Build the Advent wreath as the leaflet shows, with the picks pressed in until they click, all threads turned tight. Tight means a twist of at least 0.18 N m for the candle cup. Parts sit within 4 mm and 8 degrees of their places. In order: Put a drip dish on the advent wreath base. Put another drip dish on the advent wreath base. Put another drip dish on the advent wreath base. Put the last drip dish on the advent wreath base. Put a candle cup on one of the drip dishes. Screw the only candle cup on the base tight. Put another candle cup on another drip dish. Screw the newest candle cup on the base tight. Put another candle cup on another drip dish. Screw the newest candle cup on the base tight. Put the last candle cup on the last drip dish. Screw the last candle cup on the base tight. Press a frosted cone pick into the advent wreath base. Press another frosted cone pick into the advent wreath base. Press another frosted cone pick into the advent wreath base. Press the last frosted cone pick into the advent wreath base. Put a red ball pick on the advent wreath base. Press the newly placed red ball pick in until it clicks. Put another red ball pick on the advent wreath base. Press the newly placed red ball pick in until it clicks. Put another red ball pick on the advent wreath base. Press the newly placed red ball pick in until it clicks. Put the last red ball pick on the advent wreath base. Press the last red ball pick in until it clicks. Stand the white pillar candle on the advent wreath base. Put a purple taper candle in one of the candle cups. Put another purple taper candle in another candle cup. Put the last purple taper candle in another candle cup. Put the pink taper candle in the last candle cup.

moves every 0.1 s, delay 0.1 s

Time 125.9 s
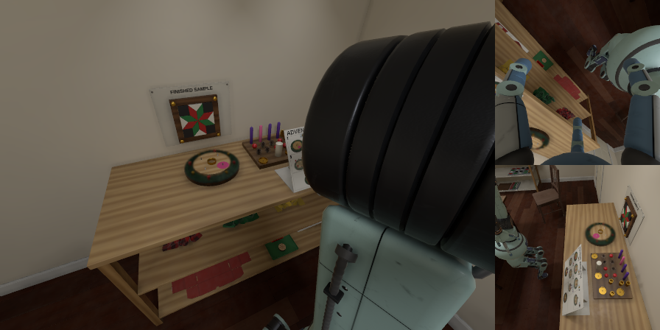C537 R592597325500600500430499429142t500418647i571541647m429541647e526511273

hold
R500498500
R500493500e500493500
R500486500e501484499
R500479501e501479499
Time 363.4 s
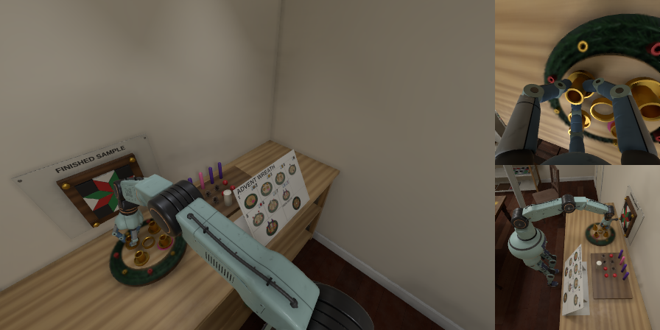C537 R381677359478596480593527526022t500481646i515509644m481509647e460585325

R500500499496515497500t499522487m528480479
R500501499496516497500
R500501500497513498500t499522487i479496490m527477478
R500500500501495501500
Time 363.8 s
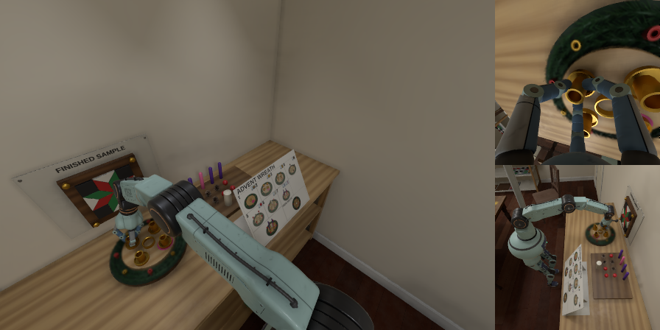C537 R381677359479596480597523505022t500482646i517506644m483511646e460585324

Rt499522487i478498491m527475478
Rt499522487m526477479
R500500500
hold
R500500500499501500500
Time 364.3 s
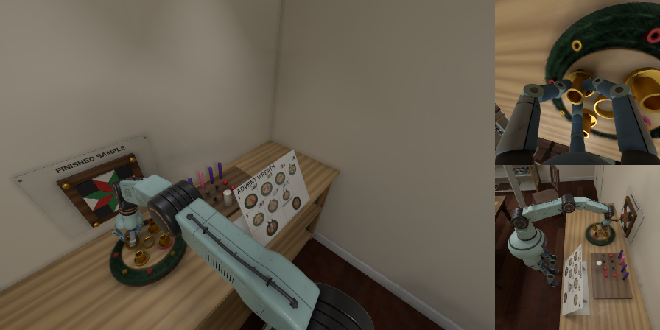C537 R381677359479596480596523513022t500482646i516508644m482510646e460586324

R500500500499502500500t499522487i480498492
R500500500499502500500
hold
hold
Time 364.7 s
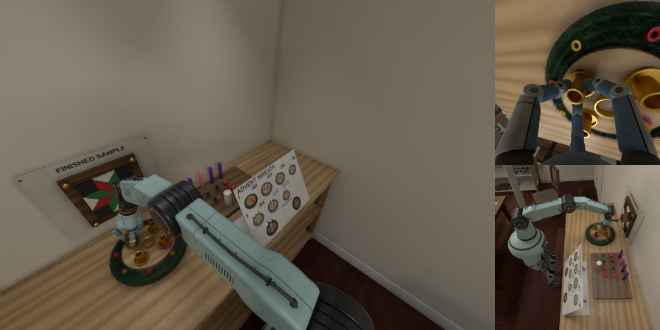C537 R381677359479596480597523511022t500482646i516508644m482510646e460586324

R500500500499502500500t499522487i481499492m526476479
R500500500499503500500
R500500500499503500500
Rt499522487i481500493
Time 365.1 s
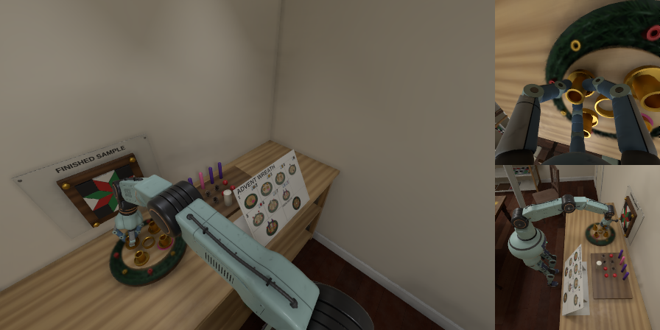C537 R381677359479596480597523509022t500482645i516508644m482510646e460586324

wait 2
Rt499512494i491498497m515488491
Rt500499500i499500500m501500500
Rt500498500i502501500m498501500
Rt500496500i503502500m496501500
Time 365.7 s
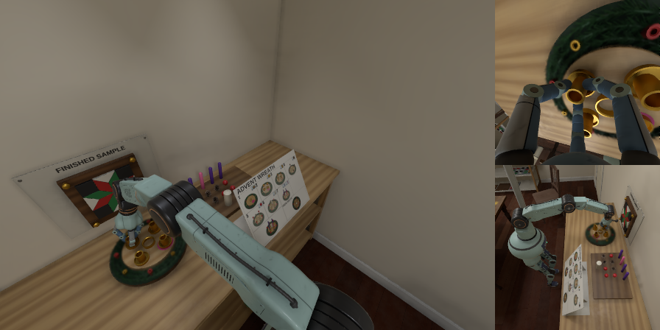C537 R381677359479596480597523508023t500481646i517508644m482512647e460586324

Rt500490500i509507501m491504499
Rt500489500i511509501m490504499
Rt500492501i507506502m493503500
Rm497501500
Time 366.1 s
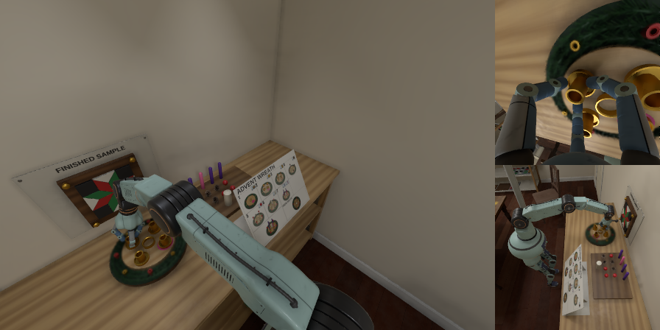C537 R381677359479596480597523508044t500470646i526514645m473515646e460586325

R500495500
R501487500m501500500
R505477503
R512471509500499500500
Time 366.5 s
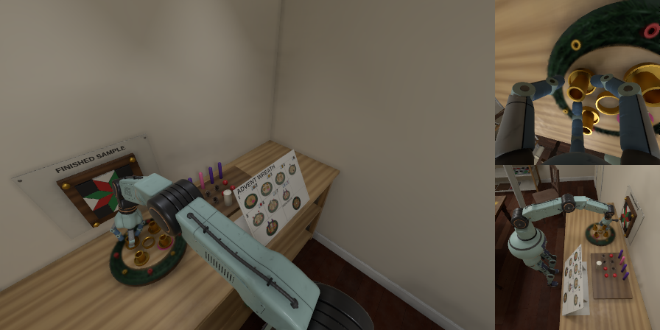C537 R381673359479596480597523507047t500469647i527516647m472516646e461581324

R522474516501498500500
R534482525502496499500
R542492531504494497500
R546499533505494496500
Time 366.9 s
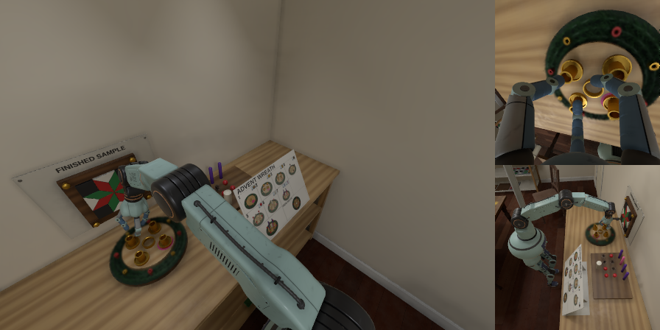C537 R390664366480596481597523511047t500469647i527516647m473516646e466573327

R547502533506494495500
R547503534507494494500
R547503534508493493500
R547503533507493493500
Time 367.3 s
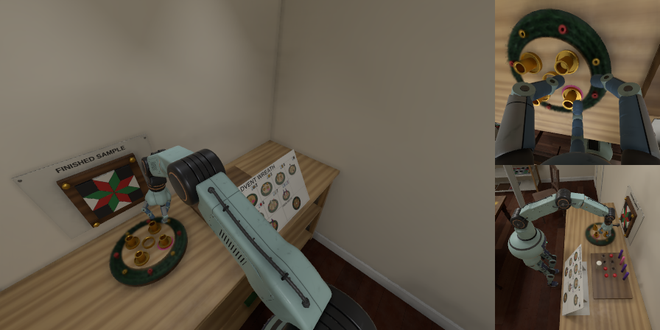C537 R413665383489599489596514523047t500469647i527516647m473516646e476566333

R546503532506494494500
R547504534506494494500
R545505533505494495500
R543506531503494497500
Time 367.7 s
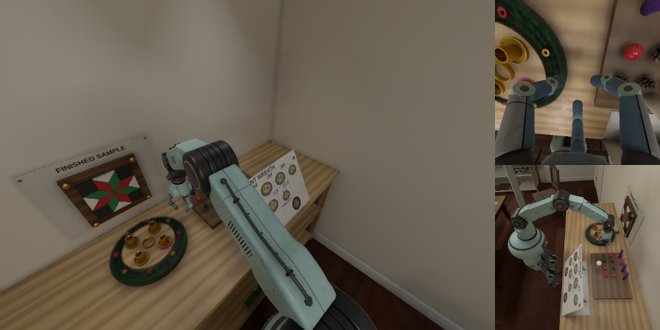C537 R431666396497600497595504532047t500469647i527516647m473516646e481564337

R536508526501496498500
R527510519501498499500
R516513511
R505515504
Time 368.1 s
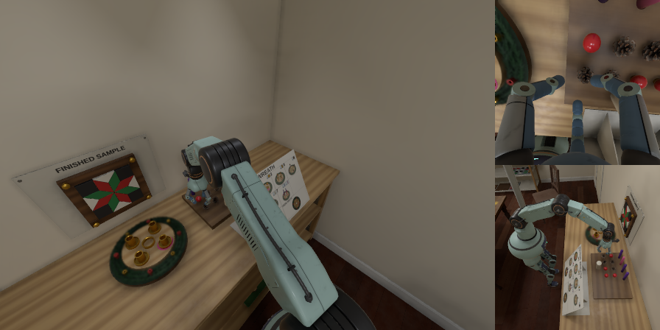C537 R448670408500600499592501538047t500469647i527516647m473516646e488566343

R500513500
R500506500
R500501500
hold
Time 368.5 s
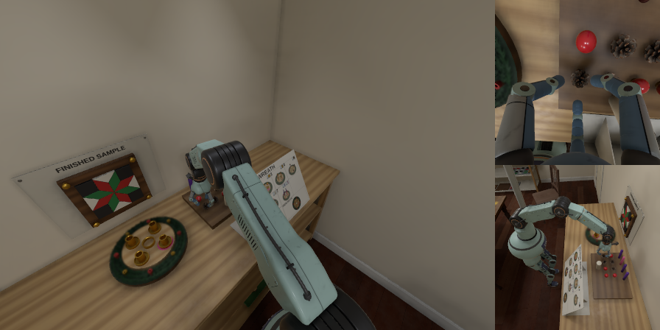C537 R448674408500600499592500538047t500469647i527516647m473516646e488568344

hold
R501509502
R502519504
R501522504
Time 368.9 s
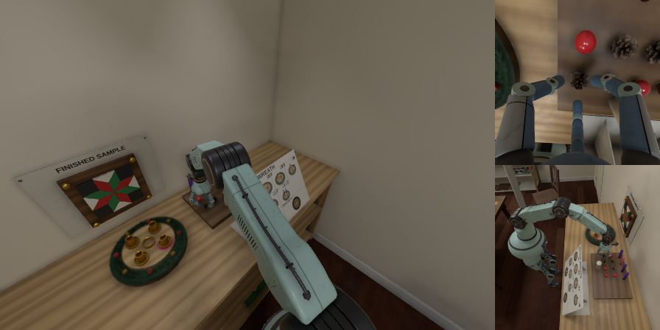C537 R449677409500600499592500538047t500469647i527516647m473516646e488569344

R500517502
R500511500
hold
hold
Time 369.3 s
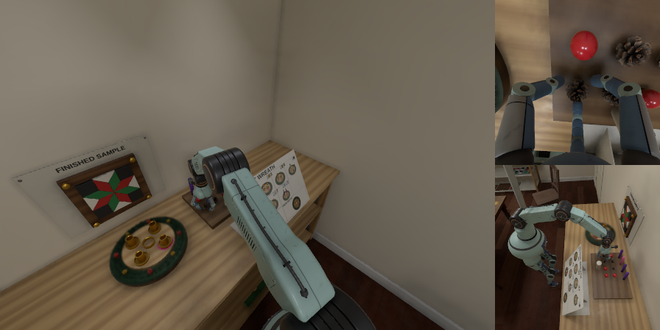C537 R449683410500600499592500538047t500469647i527516647m473516646e487575346

hold
Rt500505500i496498500m504498500
hold
Rt500505500i496498500m504498500
Rt500505500i496498500m504498500
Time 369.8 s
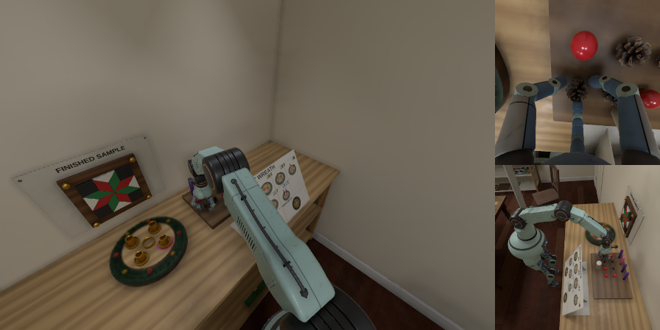C537 R449683410500600500592500538040t500473647i524514647m476514646e487575346

Rt500505500i496498500m504498500
Rt500505500i496498500m504497500
Rt500500499i496497500m501499500
Rt500502499i499499499
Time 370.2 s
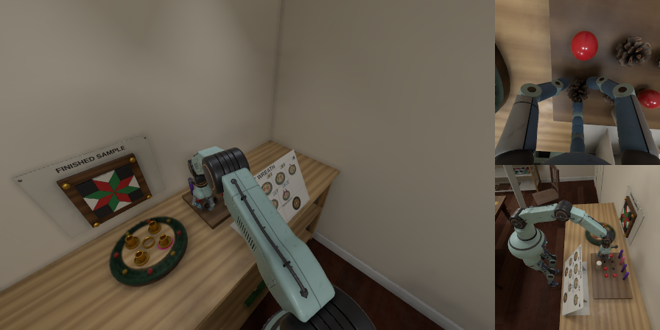C537 R449683410500600500592500538033t500476647i521512647m478513647e487575346

Rt500509497i491495496m509494496
Rt500515494i485492492m516490492
R500495500t500513495i486492493m515491493
R500485500
